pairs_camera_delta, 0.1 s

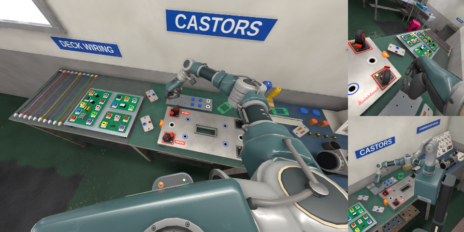R -7 -110 743, 2 64 77, -97 18 -13, 2, tips 18 34 106, 18 57 108, 6 44 72, -10 40 64, -22 39 57. Base. Head -10 60. Camera 718, 0 -49 -87

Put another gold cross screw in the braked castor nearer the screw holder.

position x=-4 y=+12 z=-9 rotation rx=-0.5 ry=-4.9 rz=-8.1 grip=-1 thumb thumb_x=+0 thumb_y=+1 thumb_z=+0 index index_x=+0 index_y=+0 index_z=+0 middle middle_x=+0 middle_y=+0 middle_z=+0 ring ring_x=+0 ring_y=+0 ring_z=+0 little little_x=+0 little_y=+0 little_z=+0 | base forward=+0 left=+0 turn_left=+0.0 | head pan=+0.1 tilt=-0.1
